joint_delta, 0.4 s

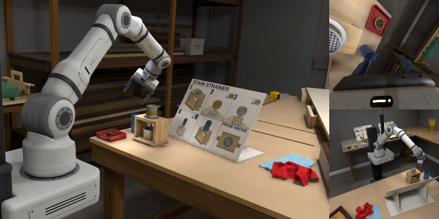R joints -11 42 77 40 65 -39, 670 247 190, -8 58 -81, -48 69 54, 88. Torso joints 499. Camera -486 -833 506, 77 60 -23, 62 -78 5

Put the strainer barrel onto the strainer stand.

R457557393351537257500
